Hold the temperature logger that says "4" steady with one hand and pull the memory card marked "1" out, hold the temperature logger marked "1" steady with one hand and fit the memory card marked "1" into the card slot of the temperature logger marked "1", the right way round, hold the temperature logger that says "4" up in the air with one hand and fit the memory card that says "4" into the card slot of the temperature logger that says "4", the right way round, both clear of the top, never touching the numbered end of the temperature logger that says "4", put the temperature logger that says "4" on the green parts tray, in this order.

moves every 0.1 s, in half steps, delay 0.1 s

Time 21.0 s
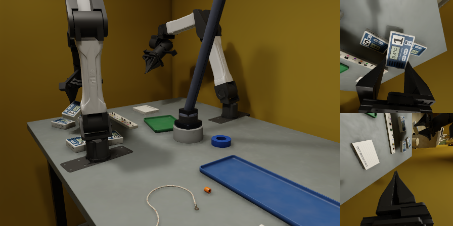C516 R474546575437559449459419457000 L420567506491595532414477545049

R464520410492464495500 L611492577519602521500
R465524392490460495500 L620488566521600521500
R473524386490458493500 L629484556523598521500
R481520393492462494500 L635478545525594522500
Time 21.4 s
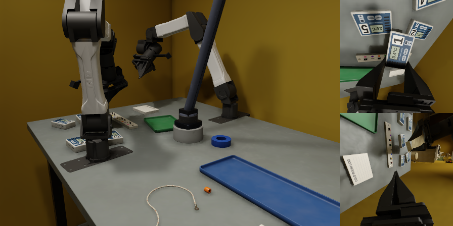C516 R468550558451558435467418453000 L440566520503590543461461584049

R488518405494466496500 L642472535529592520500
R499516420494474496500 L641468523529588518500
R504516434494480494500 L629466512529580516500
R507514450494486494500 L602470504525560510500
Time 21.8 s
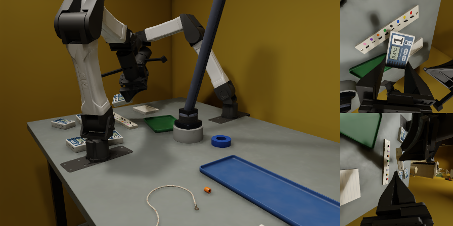C516 R466552542466557425475418449000 L466561525520584550517446583049

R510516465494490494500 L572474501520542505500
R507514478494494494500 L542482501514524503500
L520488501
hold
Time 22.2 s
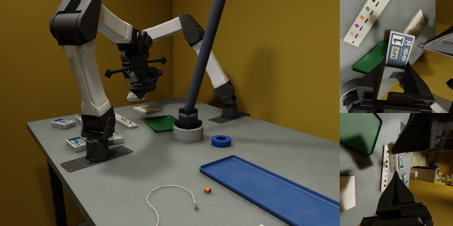C516 R467554537471557423476418448000 L477558525528580552537441571049

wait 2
R500508496496500496500
R498510498494504494500
R500512500493508490500
R500514500491510485500
